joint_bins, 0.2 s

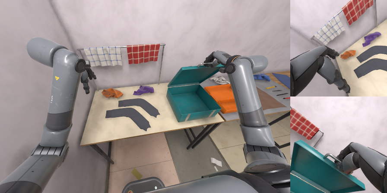R joints 10 47 22 110 47 -56 3, 621 -490 398, 59 0 -81, 81 0 59, 0, tips 16 45 121, 24 54 124, 6 53 123, -13 55 121. L joints 39 23 -9 119 22 -115 29, 574 197 376, 0 0 -100, -100 0 0, 96, tips 17 13 122, 29 -106 123, 6 -107 125, -18 -107 121. Torso joints 726. Base. Head -10 45. Camera 131 -15 683, 70 -12 -71, -17 -98 0

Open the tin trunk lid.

145 129 118 111 124 137 127 0 128 128 128 128 128 128 128 128 128 128 127 128 128 128 128 128 128 128 128 255 128 128 128 128 128 128 128 128 128 128 128 128 128 128 128 128 128 128
